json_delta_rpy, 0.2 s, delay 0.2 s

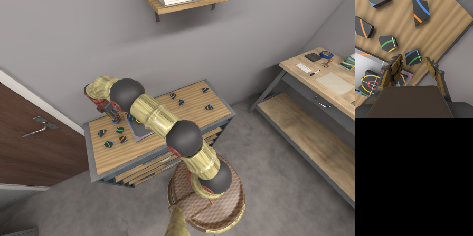R 677 361 60, 0 0 -100, 80 60 0, 68. Base. Camera 41 167 869, 46 -23 -86, -44 -90 1

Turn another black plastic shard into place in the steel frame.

{"arm": {"position": {"x": 0.8, "y": -0.4, "z": -8.5}}}
